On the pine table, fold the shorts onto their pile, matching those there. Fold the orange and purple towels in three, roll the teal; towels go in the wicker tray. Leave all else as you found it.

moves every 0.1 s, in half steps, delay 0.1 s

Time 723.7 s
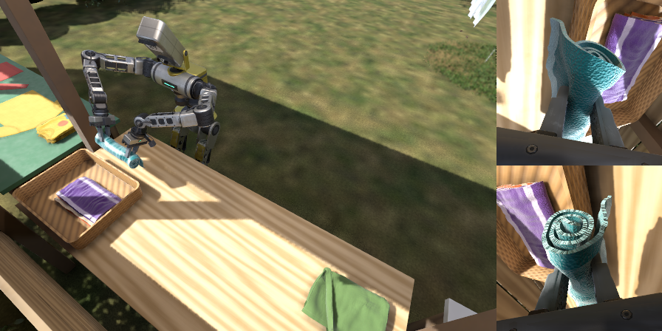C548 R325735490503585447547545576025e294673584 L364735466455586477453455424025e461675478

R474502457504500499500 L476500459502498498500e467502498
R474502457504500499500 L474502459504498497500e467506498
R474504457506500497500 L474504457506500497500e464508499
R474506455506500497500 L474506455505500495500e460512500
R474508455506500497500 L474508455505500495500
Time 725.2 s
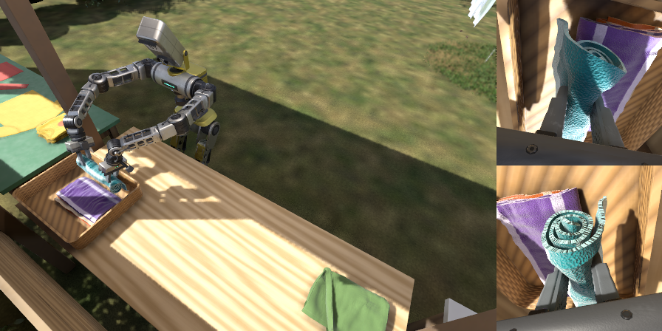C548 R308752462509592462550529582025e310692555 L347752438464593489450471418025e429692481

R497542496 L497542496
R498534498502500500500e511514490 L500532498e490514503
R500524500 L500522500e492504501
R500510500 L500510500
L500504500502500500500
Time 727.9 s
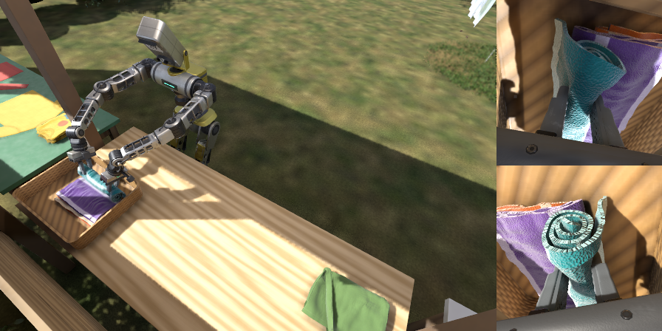C548 R306763458507591459549533581025e314699551 L345763435463592485451467419025e424699483

R508512515509500495500 L510512515509500495500
R510512517509500495500 L510512517509500495500
R510512517508500497500 L510512517507500495500
R508512517508500497500 L510512517507500495500
R508512515509500495500 L510514515509500495500
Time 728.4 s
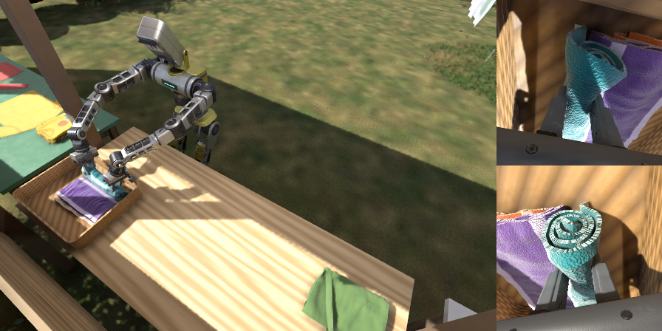C548 R308767463511593465550525583025e314701551 L347767439467594492450475417025e424701483

R510512515509500495500 L508514515509500495500
R510514515507500495500 L508514515507500495500
R508514513507500495500 L508512513507500495500
R506514513507500495500 L508514511508500497500
R507512509507500495500 L506514511508500497500
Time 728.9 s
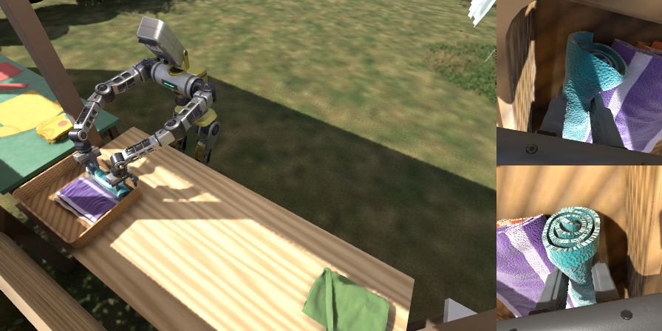C548 R310770466515595471552518584025e315702551 L349770442471596498449483416025e423703484

R505510507506500497500 L505510509506500497500
R503508506504500497500 L503508506504500497500
R501506504
R500502502502500500500
hold
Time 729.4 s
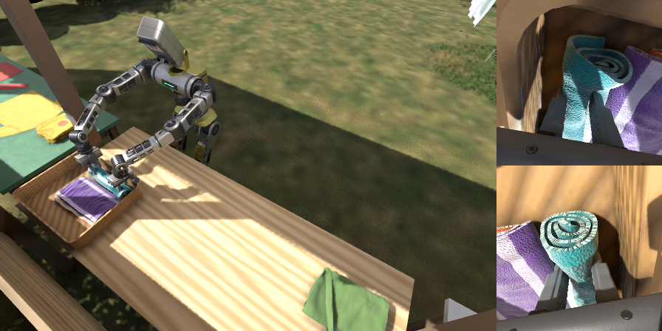C548 R311773468517595475552513584025e316704550 L350773444473596502449488415025e422704484

hold
R500500500500500500510 L500500500500500498508
R500500498500500500508 L500500498
R497500496500500500506 L497500496500500500516
R497500496 L497502496
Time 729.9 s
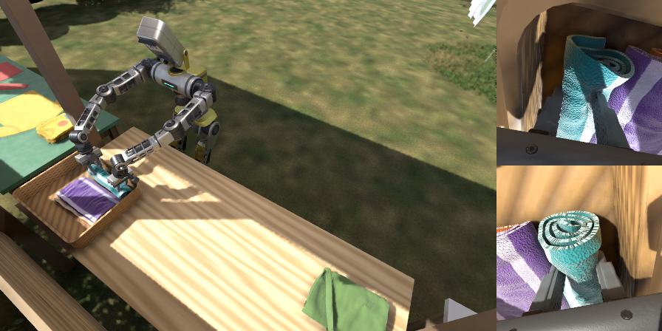C548 R311772468517595475552512585036e317704550 L350773443474596502448488415041e421704485

R497500494500500500507 L497502496502500500507
R497500494 L497500496
R497500494500500500507 L495500497500500500508
L497500494
R499498496 L497500496
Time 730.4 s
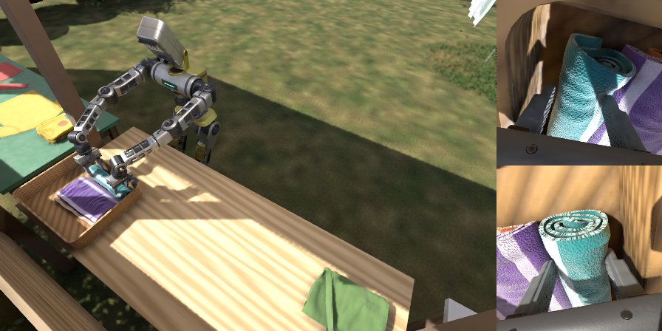C548 R310772466517595476552512585055e320705548 L350773442473596503449488415056e418705487

hold
hold
L500500498
hold
hold
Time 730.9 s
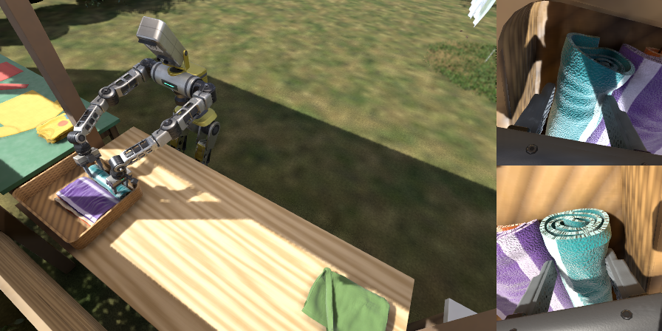C548 R310772466517595476552512585055e320705547 L349773442473596503449488415056e417705488

R498494500 L500494502
R500486500 L500486502
R500476500 L502476500
R500470502500500500503 L502470502500500500503
R501466504 L500464502500500500503
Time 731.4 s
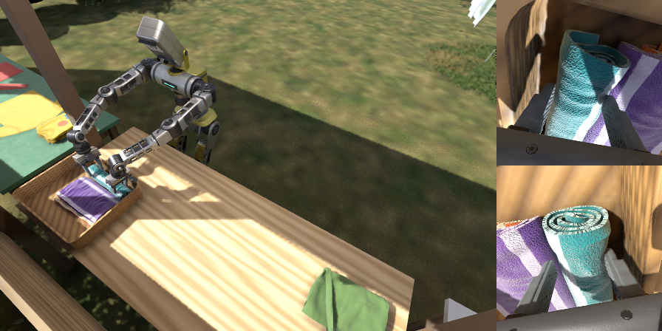C548 R310770466517595476552512585055e319703548 L350770442473596503449488415056e419704486

R503462504 L501462504
R503462504e485470508 L503460504498500500500
R503460504498500500500 L503462504e521468489
R503460504 L503462504498500502500
R503462504498500500500 L503460504498500502500
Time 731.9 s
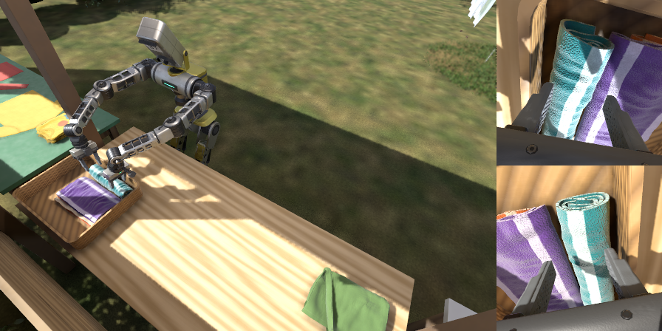C548 R311760467517595475552513584058e314696551 L350760443473596502449487415059e423697483

R503462506498498502500 L505460503498500502500
R505464505496500503503 L505464505
R503464508496500503500e482472517 L505466507496500503500
R503466510496500503500e482470519 L505466507494500503503
R504468512494500503500e479470525 L509468509494500503500
